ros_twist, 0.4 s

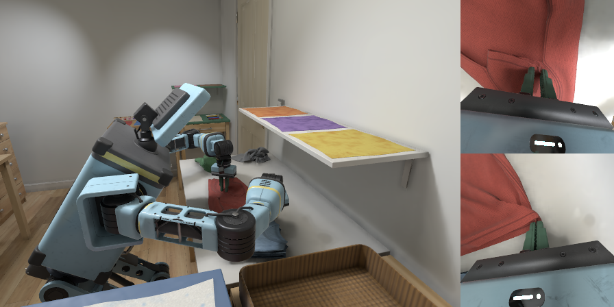R 614 -98 27, 26 45 -86, 96 -17 21, 2. L 469 168 25, 0 1 -100, -84 54 1, 13. Base. Camera 234 -948 598, 22 92 -33, 97 -24 -1

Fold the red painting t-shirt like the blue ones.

right_twist: {linear: {x: 0.000, y: 0.000, z: 0.000}, angular: {x: 0.00, y: 0.00, z: 0.00}}
right_gripper: {position: 0.000}
left_twist: {linear: {x: 0.000, y: 0.000, z: 0.000}, angular: {x: 0.00, y: 0.00, z: 0.00}}
left_gripper: {position: 0.009}
cmd_vel: {linear: {x: 0.000, y: 0.000}, angular: {z: 0.000}}
